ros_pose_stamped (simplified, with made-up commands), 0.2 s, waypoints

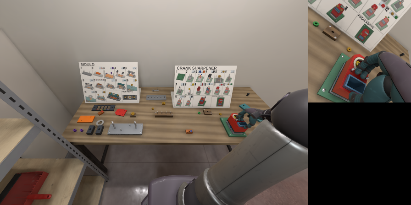R 400 -350 878, -2 1 -100, 100 -3 -2, 37, tips 15 22 125, 24 75 126, 6 73 125, -10 40 65, -22 40 58. Base. Head 0 45. Camera 22 152 1417, 71 0 -71, 0 -100 0
pose: {position: {x: 0.4001, y: -0.3497, z: 0.8784}, orientation: {x: -0.718, y: -0.696, z: 0.004, w: 0.010}}
gripper: {position: 0.0372}
thumb: {thumb_x: 0.0153, thumb_y: 0.0218, thumb_z: 0.1246}
index: {index_x: 0.0237, index_y: 0.0748, index_z: 0.1258}
middle: {middle_x: 0.0062, middle_y: 0.0732, middle_z: 0.1254}
ring: {ring_x: -0.0097, ring_y: 0.0404, ring_z: 0.0651}
little: {little_x: -0.0217, little_y: 0.0398, little_z: 0.0583}
base: {forward: 0.0000, left: 0.0000, turn_left: 0.000}
head: {pan: 0.001, tilt: 0.782}

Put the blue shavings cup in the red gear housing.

pose: {position: {x: 0.3998, y: -0.3502, z: 0.8948}, orientation: {x: -0.718, y: -0.696, z: 0.005, w: 0.011}}
gripper: {position: 0.0362}
thumb: {thumb_x: 0.0153, thumb_y: 0.0219, thumb_z: 0.1246}
index: {index_x: 0.0239, index_y: 0.0722, index_z: 0.1253}
middle: {middle_x: 0.0063, middle_y: 0.0734, middle_z: 0.1261}
ring: {ring_x: -0.0097, ring_y: 0.0404, ring_z: 0.0661}
little: {little_x: -0.0216, little_y: 0.0398, little_z: 0.0584}
base: {forward: 0.0000, left: -0.0002, turn_left: 0.000}
